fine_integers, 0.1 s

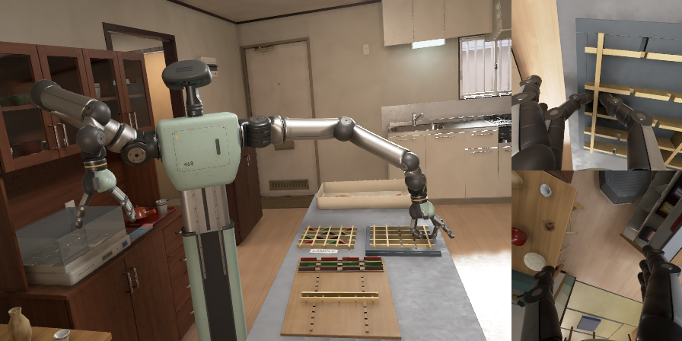R 445 -326 357, 0 0 -100, 0 100 0, 126, tips 0 -75 145, 23 74 147, 0 74 147, -23 74 147. L 324 808 39, 7 14 -99, -48 -86 -15, 9, tips 0 13 144, 23 -85 142, 0 -13 146, -23 -85 142. Base. Camera 1659 -128 687, -96 20 -20, 23 97 -11
44466,-32602,35669,3,-31396,2,12610,0,-7530,14509,2303,7362,14674,0,7362,14674,-2303,7362,14674,32443,80794,3906,-28922,7514,-443,855,0,1348,14435,2303,-8523,14168,0,-1277,14567,-2303,-8473,14201,0,0,0

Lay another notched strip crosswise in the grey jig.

44444,-32607,35675,12,-31409,-15,12610,0,-7528,14510,2303,7360,14675,0,7360,14675,-2303,7360,14675,32444,80731,5154,-28922,7512,-450,1040,0,1431,14473,2303,-9823,13268,0,-1334,14629,-2303,-10073,13101,0,-2,-4
